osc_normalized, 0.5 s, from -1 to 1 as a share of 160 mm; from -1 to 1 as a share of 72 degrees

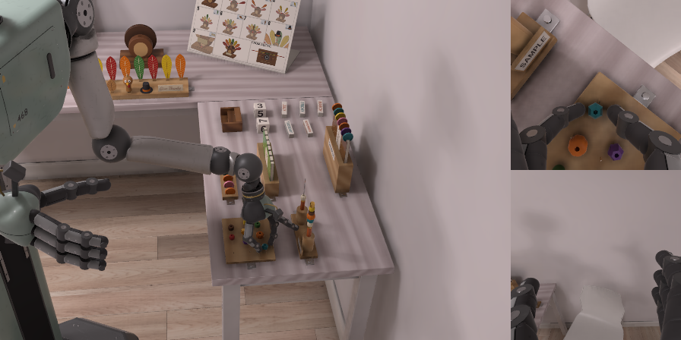R 476 -345 651, 89 43 -18, 44 -90 2, 126, tips 0 -75 145, 23 74 147, 0 74 147, -23 74 147. L 570 255 30, 28 -18 -94, -53 -85 0, 24, tips 0 22 145, 23 -99 133, 0 -20 147, -23 -103 129. Base. Camera 899 -936 1334, -22 73 -64, 95 31 3

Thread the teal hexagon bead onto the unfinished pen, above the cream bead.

[-0.002, -0.001, 0.000, 0.000, 0.000, 0.000, -1.00, 0.000, 0.000, 0.000, 0.000, 0.000, 0.000, 0.000, 0.000, 0.000, 0.000, 0.000, 0.000, -0.001, 0.000, -0.017, 0.000, 0.000, 0.000, 1.00, 0.000, -0.030, -0.010, 0.000, 0.006, 0.005, 0.000, 0.052, -0.015, 0.000, 0.013, 0.011, 0.000, 0.000, 0.000]
